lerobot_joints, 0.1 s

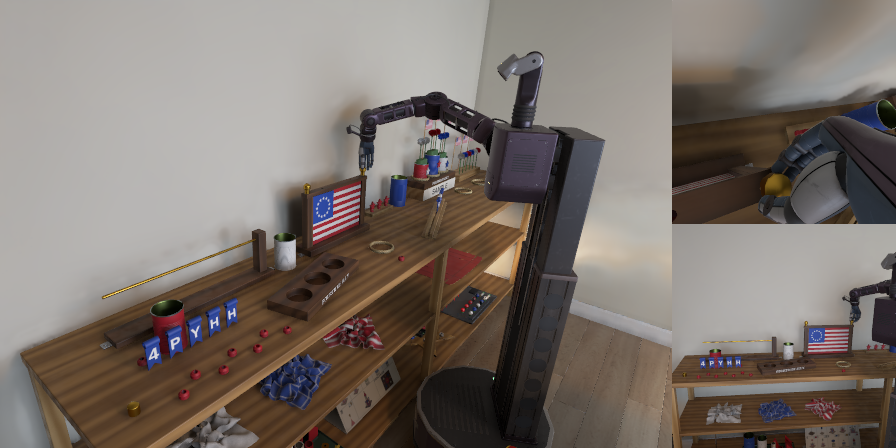R joints 116 43 -134 70 105 -76 100, 565 -325 270, -6 42 -91, 15 -89 -42, 21, tips 14 22 105, 18 55 106, 3 56 106, -11 49 102, -23 50 91. Torso joints 771. Base. Camera 391 1397 701, 15 -92 -37, -98 -17 3
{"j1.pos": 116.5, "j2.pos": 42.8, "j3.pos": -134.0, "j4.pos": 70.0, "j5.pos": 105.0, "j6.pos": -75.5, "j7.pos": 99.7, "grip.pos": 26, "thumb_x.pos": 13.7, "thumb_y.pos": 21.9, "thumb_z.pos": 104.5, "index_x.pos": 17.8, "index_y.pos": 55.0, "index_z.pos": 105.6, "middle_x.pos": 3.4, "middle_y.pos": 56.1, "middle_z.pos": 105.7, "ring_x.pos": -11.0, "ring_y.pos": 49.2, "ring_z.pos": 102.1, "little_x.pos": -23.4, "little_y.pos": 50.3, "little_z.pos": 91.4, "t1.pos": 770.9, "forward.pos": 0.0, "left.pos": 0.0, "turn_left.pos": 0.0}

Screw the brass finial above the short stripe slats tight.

{"j1.pos": 117.2, "j2.pos": 40.2, "j3.pos": -137.6, "j4.pos": 68.6, "j5.pos": 110.9, "j6.pos": -79.3, "j7.pos": 125.9, "grip.pos": 8, "thumb_x.pos": 14.4, "thumb_y.pos": 36.1, "thumb_z.pos": 100.9, "index_x.pos": 16.9, "index_y.pos": 45.0, "index_z.pos": 102.8, "middle_x.pos": 3.5, "middle_y.pos": 49.3, "middle_z.pos": 102.9, "ring_x.pos": -11.0, "ring_y.pos": 49.1, "ring_z.pos": 102.2, "little_x.pos": -23.4, "little_y.pos": 50.3, "little_z.pos": 91.5, "t1.pos": 771.0, "forward.pos": -0.1, "left.pos": 0.0, "turn_left.pos": 0.0}
